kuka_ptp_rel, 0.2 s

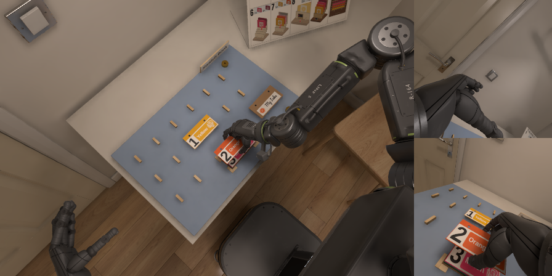R joints 104 46 -123 134 35 -57 116, 441 -84 74, 1 30 -95, 100 0 1, 33, tips 13 7 105, 12 69 105, 5 37 58, -8 35 51, -17 34 47. L joints 10 57 17 115 102 -43 63, 505 290 340, 25 -97 1, -97 -25 1, 81, tips 13 10 103, 18 -89 104, 3 -89 105, -11 -90 102, -24 -88 86. Torso joints 696. Camera 342 179 868, 20 -26 -94, -74 -67 3

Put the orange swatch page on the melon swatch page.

R: PTP_REL {A1 -2.25, A2 0.94, A3 -0.60, A4 0.18, A5 -3.11, A6 -0.06, A7 0.48}
R: GRIP(17.9)
L: PTP_REL {A1 0.06, A2 -0.01, A3 -0.07, A4 -0.08, A5 0.02, A6 -0.01, A7 -0.05}
